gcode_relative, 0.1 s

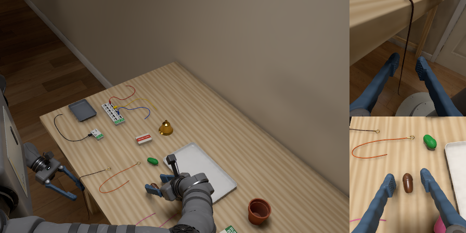R 480 -3 843, -23 67 -70, 95 31 0, 51. L 214 160 704, 60 -72 -34, -77 -64 0, 34. Camera 231 -620 1830, 31 64 -70, 92 -39 5

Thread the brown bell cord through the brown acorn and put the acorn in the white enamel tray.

T1 G91 G1 X-1.0 Y0.7 Z-3.0
T2 G91 G1 X2.2 Y-1.9 Z-0.9
